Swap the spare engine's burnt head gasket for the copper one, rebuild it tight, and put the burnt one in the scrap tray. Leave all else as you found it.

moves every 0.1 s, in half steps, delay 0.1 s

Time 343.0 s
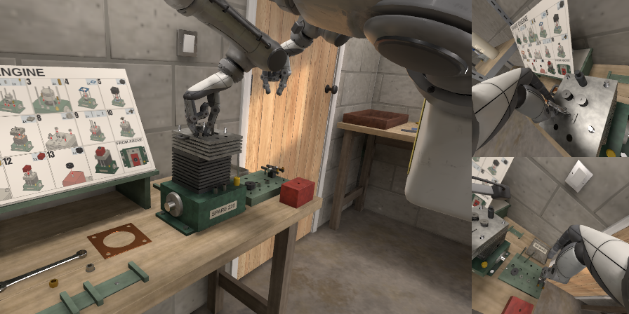C517 R531515480500600500428500569011t515531634i517570635m507547580r489544571e637450480 L482539436501600501599499516003t516463634i517435635m507453571r489455563e467460366

L502498496500598500500t500501500e457492434
L502500496501606499500t500502500i500499500
L502500496501608499500t499503500i499498500e450502412
L500500497501606499500
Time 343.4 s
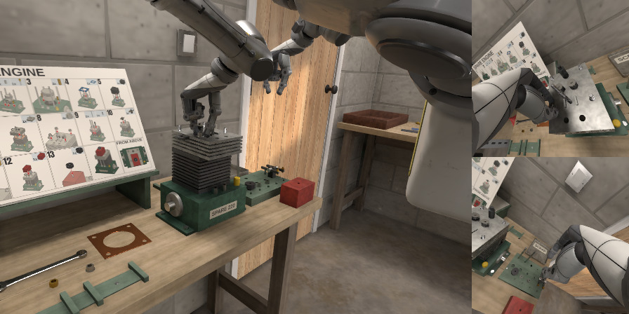C517 R531515480500600500428500569011t515531634i517570635m507547580r489544571e637450480 L483539435500600499586500449005t516465634i517434635m507453572r489455563e459458354

L500498497501606499500t500501500i500498500
L502498496501608499500m500500501r500501501e470502424
L500500494501606499500i500499500
L499500496500602497500t500499500i499499500m500501504r500501503e502458470
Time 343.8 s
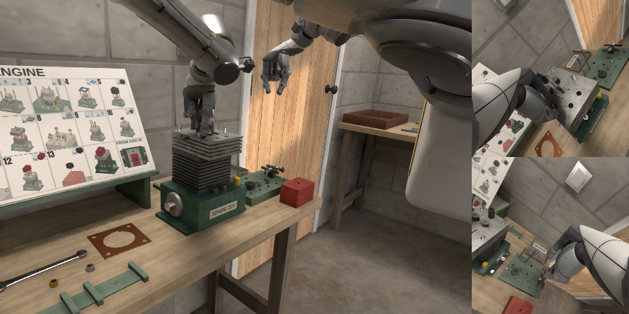C517 R531515480500600500428500569011t515531634i517570635m507547580r489544571e637450480 L483539435499600499526499403008t516467634i517433635m507452572r489456564e452458337

L499498499503574497500t501496500i500503500m499500508r500501508
L500498500504530496500t501495500
Lt501495500i501504500r500500504
L500498497501504499500t500500499i500504501m500500501
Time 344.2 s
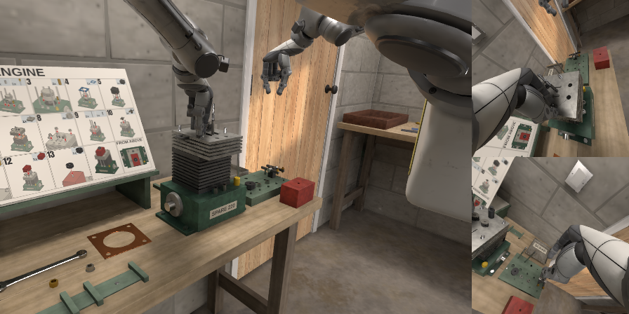C517 R531515480500600500428500569011t515531634i517570635m507547580r489544571e637450480 L483539435500600500486500401004t516464635i517435635m506453580r489457571e452452333

L500498497500506500500t500500499i500502500
Lt500494498i500503498m500500499r500500499
Lt501489498i501507497m500500497r500500497
Lt501492498i501505498m500500496r500500497
